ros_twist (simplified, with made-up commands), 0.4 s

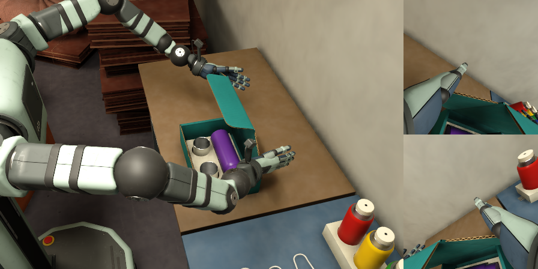R 680 -115 953, 24 96 -11, 89 -26 -38, 25, tips 47 87 62, 23 120 81, 4 129 86, -15 123 81. L 675 144 954, 27 -96 -12, -88 -29 37, 26, tips 48 -87 63, 23 -121 81, 4 -129 86, -15 -122 82. Base. Camera 335 -741 1673, 19 68 -71, 97 -25 1

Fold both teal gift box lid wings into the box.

right_twist: {linear: {x: -0.084, y: 0.055, z: -0.031}, angular: {x: -0.10, y: -0.01, z: -0.23}}
right_gripper: {position: 0.025}
right_thumb: {thumb_x: -0.003, thumb_y: 0.000, thumb_z: -0.001}
right_index: {index_x: 0.000, index_y: 0.000, index_z: 0.000}
right_middle: {middle_x: 0.000, middle_y: 0.000, middle_z: 0.000}
right_ring: {ring_x: 0.000, ring_y: 0.000, ring_z: 0.000}
left_twist: {linear: {x: -0.083, y: -0.058, z: -0.031}, angular: {x: 0.10, y: 0.01, z: 0.23}}
left_gripper: {position: 0.025}
left_thumb: {thumb_x: 0.000, thumb_y: 0.000, thumb_z: 0.000}
left_index: {index_x: 0.000, index_y: 0.000, index_z: 0.000}
left_middle: {middle_x: 0.000, middle_y: 0.000, middle_z: 0.000}
left_ring: {ring_x: 0.000, ring_y: 0.000, ring_z: 0.000}
cmd_vel: {linear: {x: 0.000, y: 0.000}, angular: {z: -0.002}}
